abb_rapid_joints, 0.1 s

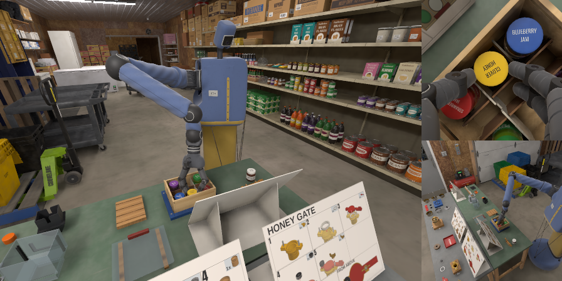R joints 109 30 -123 111 -60 -13 -80, 803 -148 869, 35 -3 -94, -37 -92 -11, 47, tips 0 -32 178, 15 31 179, -15 42 178. Torso joints 657. Base. Camera 1524 -39 1485, -90 -3 -44, -2 100 -2
MoveAbsJ [108.7,30.5,-123.3,110.6,-60.0,-13.4,-80.1], vmax, fine, tool0;
g_MoveTo 46.5;
Set_thumb [0.0,-32.5,177.6];
Set_index [15.2,31.1,179.0];
Set_middle [-15.2,42.0,177.9];
Set_torso [656.9];
Set_base [0.0,0.0,0.0];

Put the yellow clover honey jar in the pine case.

MoveAbsJ [108.7,30.5,-123.3,110.6,-59.9,-13.4,-80.1], vmax, fine, tool0;
g_MoveTo 48.6;
Set_thumb [0.0,-33.5,177.6];
Set_index [15.2,33.1,179.0];
Set_middle [-15.2,45.0,177.9];
Set_base [0.0,0.1,0.0];
